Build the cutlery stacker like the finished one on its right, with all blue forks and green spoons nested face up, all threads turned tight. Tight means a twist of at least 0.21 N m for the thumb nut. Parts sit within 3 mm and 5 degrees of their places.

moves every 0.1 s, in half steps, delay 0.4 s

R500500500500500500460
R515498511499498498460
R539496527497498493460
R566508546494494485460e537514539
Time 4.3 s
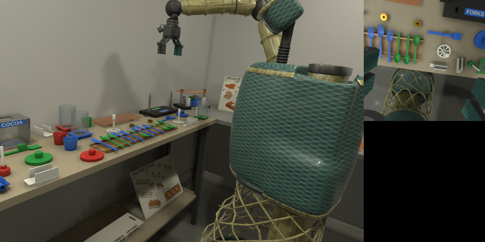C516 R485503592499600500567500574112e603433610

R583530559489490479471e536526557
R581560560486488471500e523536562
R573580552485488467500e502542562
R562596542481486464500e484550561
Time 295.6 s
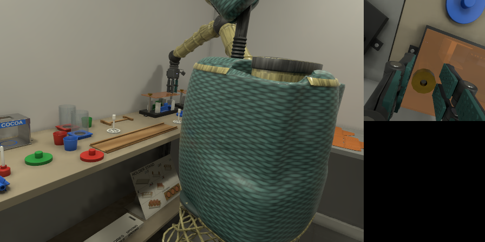C516 R490564683500600500458500409036e553460592

R502500499499384503500
R500500500500384500500e542530528
R497498499500388500500
R497498499498388501500
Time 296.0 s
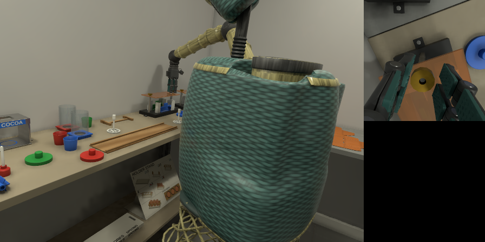C516 R490564683501600500544500410036e565464599

R500500500498388501500e533534523
R500500500500390500500
R500498500500392500500e527530519
R497498497498392501500
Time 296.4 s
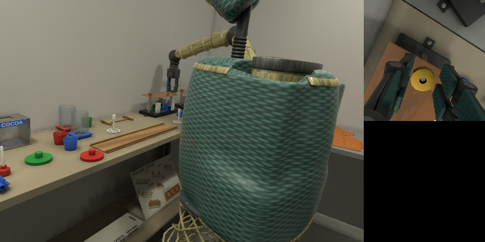C516 R490564683500600500597500476036e574471605

R499500498498392501500
R500500500501392502500e522528517
R499500498500392500500
R499498498500392500500e517528515
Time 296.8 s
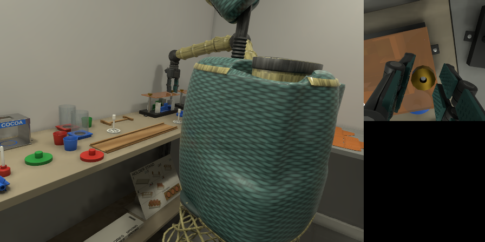C516 R490564683501600500583499555036e580477609

R497498499498394501500
R499498498498394501500e514528514
R499498498500394500500
R499500498500396500500
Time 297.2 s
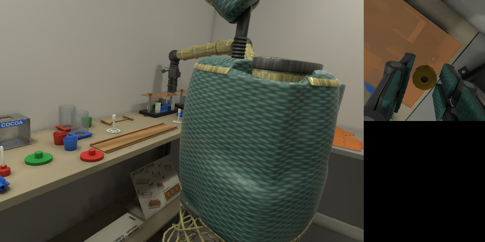C516 R490564683501600500517500599036e585483613

R497498499498396501500e511526511
R499498498498396501500
R500502500501398502500
R499500498501398502500e510520509
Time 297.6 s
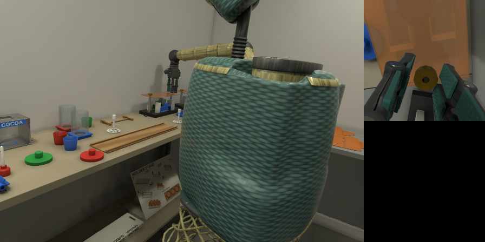C516 R490564683501600500441500581036e588489615

R498498496500396500500
R499498498500396500500e506522509
R500498500500396500500
R499500498498396501500
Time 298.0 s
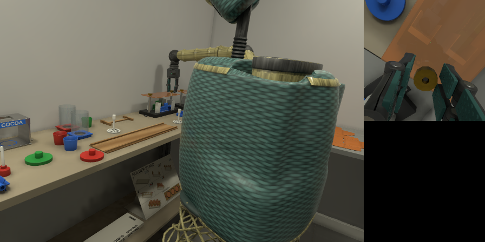C516 R490564683500600500401500516036e590493617

R499498498498420501464e504514505
R499498498500460500500
hold
hold
